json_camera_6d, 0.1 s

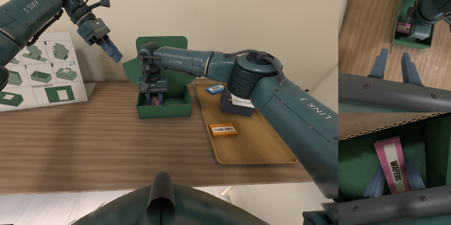R -63 -40 536, 1 74 67, -100 6 -5, 38. L -196 -212 454, 51 61 61, 6 68 -73, 28. Base. Camera 1261, 0 -73 -68
{"right": {"position": [-0.063, -0.040, 0.536], "rotation": [0.076, 0.673, -0.736, -0.997, 0.056, -0.051], "gripper": 0.038}, "left": {"position": [-0.196, -0.212, 0.454], "rotation": [0.858, -0.405, -0.314, 0.055, 0.682, -0.729], "gripper": 0.028}, "base": [0.000, 0.000, 0.000]}

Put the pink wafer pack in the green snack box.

{"right": {"position": [-0.063, -0.033, 0.542], "rotation": [0.075, 0.673, -0.736, -0.997, 0.056, -0.051], "gripper": 0.050}, "left": {"position": [-0.195, -0.212, 0.454], "rotation": [0.859, -0.405, -0.314, 0.055, 0.682, -0.729], "gripper": 0.028}, "base": [0.000, 0.000, 0.000]}
